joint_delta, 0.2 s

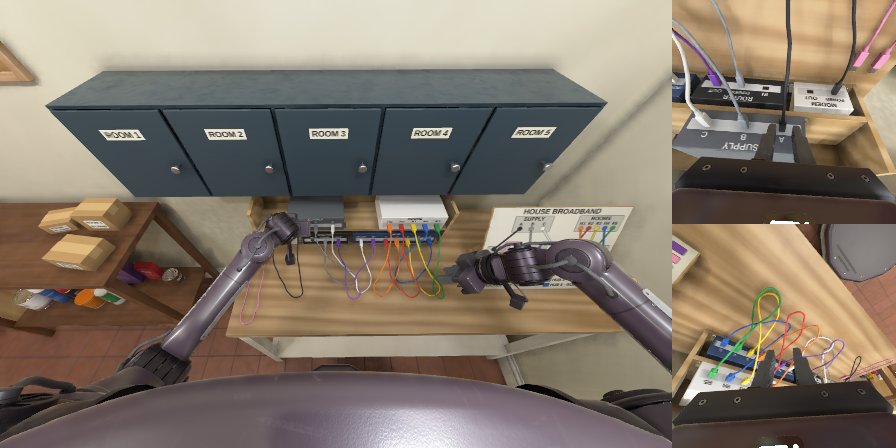R joints -22 64 11 118 -65 -14 57, 404 -310 183, 32 32 -89, -70 72 0, 25. L joints 14 20 -30 98 -12 -67 46, 587 132 157, 60 0 -80, 0 100 0, 22. Torso joints 785. Base. Head 0 52. Camera 131 -2 769, 61 0 -79, 0 -100 0

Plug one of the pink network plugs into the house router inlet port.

R500500500500500500501500 L459524530561491491503506
